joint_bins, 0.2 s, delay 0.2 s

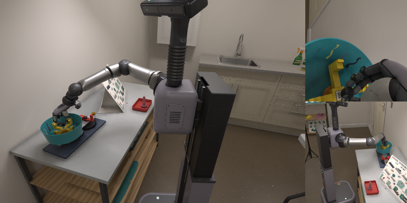R joints 102 41 66 86 -95 -40 25, 609 -104 148, 0 -1 -100, 90 43 -1, 11, tips 13 27 104, 20 50 105, 5 50 105, -9 35 47. Torso joints 791. Base. Camera 136 623 688, 0 -88 -47, -100 -1 3

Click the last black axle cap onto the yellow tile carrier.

127 127 128 125 129 129 126 0 128 128 128 128 128 128 128 128 128 128 128 128 128 128 128 128
